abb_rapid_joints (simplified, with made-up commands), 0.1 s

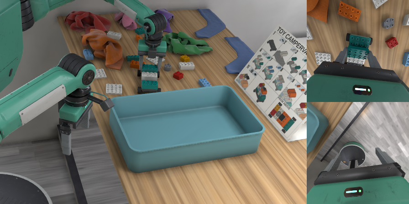R joints 104 48 -88 114 -76 98 -113, 505 -204 226, 0 0 -100, 0 -100 0, 110. L joints 101 75 -108 104 -94 86 -43, 523 495 67, -3 10 -99, 95 31 0, 62. Torso joints 570. Base. Camera 891 -1080 1025, -17 80 -57, 96 27 10
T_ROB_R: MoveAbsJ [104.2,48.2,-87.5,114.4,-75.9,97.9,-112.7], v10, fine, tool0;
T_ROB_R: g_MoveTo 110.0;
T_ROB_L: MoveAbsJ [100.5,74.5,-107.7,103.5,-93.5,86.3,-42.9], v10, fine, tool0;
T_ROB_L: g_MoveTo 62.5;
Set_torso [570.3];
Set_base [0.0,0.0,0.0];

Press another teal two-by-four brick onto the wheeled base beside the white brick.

T_ROB_L: MoveAbsJ [99.6,76.3,-106.7,102.8,-90.4,82.8,-45.6], v80, fine, tool0;
T_ROB_L: g_MoveTo 52.5;
